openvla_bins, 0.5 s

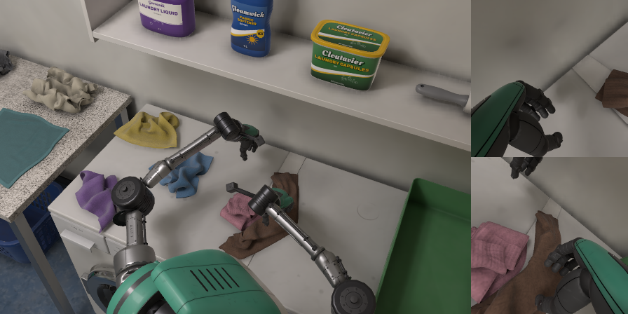R 105 171 1434, 0 68 73, 47 -64 61, 45, tips 14 16 124, 22 77 126, 4 76 126, -13 76 122, -28 78 109. L 43 -14 1574, 1 69 72, -52 62 -59, 31, tips 15 -24 124, 21 -70 125, 4 -70 126, -12 -71 122, -28 -73 109. Base. Camera 2066, 0 -69 -72

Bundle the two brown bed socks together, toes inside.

81 153 107 127 139 139 117 129 129 128 127 127 127 128 128 128 128 128 128 128 128 128 128 128 128 128 128 128 84 128 128 128 128 128 128 128 128 128 128 128 128 128 128 128 128 128 128
